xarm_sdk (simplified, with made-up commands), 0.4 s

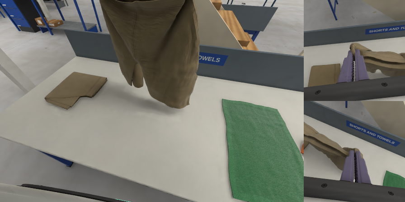R 559 -23 1327, 66 13 -74, 19 -98 0, 4. L 625 270 1327, 71 -5 -71, -7 -100 0, 5. Base. Head 9 49. Camera 148 12 1367, 65 10 -75, 15 -99 0
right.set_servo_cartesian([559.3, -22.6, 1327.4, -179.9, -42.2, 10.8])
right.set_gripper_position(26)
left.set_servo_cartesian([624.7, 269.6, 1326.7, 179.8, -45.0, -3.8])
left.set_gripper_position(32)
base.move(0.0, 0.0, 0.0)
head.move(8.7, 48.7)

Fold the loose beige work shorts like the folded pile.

right.set_servo_cartesian([563.6, -19.1, 1327.2, -180.0, -43.8, 12.4])
right.set_gripper_position(17)
left.set_servo_cartesian([609.6, 278.4, 1326.4, 179.8, -45.1, -1.3])
left.set_gripper_position(0)
base.move(0.1, 0.0, 0.0)
